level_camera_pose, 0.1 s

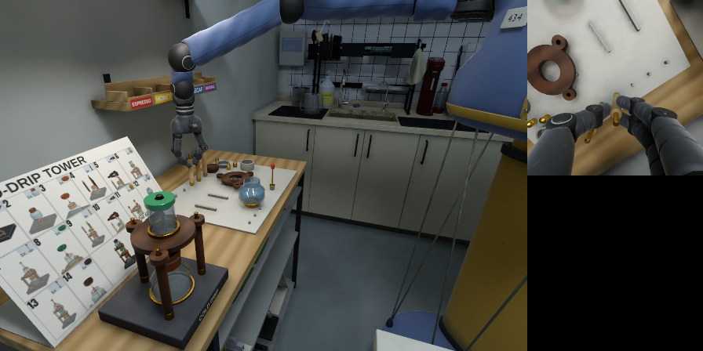R -270 380 988, 1 100 0, -85 1 -52, 6, tips 0 -17 176, 15 11 178, -15 12 178. Base. Camera 492, 0 40 91, 100 -1 0
R433595497501600500415501448006t500500500i500500500m500500500 B500500500

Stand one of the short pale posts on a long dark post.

R433589497501600500415501448000t500506498i500496498m500495498
